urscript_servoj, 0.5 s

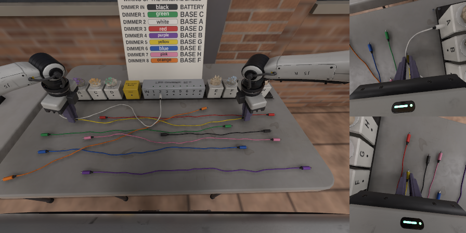R joints 99 39 -122 89 -95 76 136, 511 -316 28, 3 -30 -95, -100 -9 0, 11. L joints 82 58 -94 87 -109 87 121, 495 441 36, 1 30 -96, 100 -2 0, 11. Torso joints 287. Base. Head 0 53. Camera 145 0 508, 61 0 -80, 0 -100 0
servoj([1.7338, 0.6727, -2.1293, 1.5460, -1.6504, 1.3302, 2.3657]) # right
rq_move(234) # right
servoj([1.4232, 1.0138, -1.6389, 1.5255, -1.9047, 1.5236, 2.1032]) # left
rq_move(233) # left
set_torso([0.287])
set_base([0.000, 0.000, 0.0000])
set_head([0.0014, 0.9189])

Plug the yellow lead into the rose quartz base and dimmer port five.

servoj([1.8223, 0.7458, -2.1176, 1.6616, -1.6891, 1.3294, 2.1034]) # right
rq_move(255) # right
servoj([1.5280, 0.9242, -1.6201, 1.6478, -1.8764, 1.6108, 1.9784]) # left
rq_move(255) # left
set_torso([0.288])
set_base([0.000, 0.000, -0.0001])
set_head([0.0039, 0.9186])
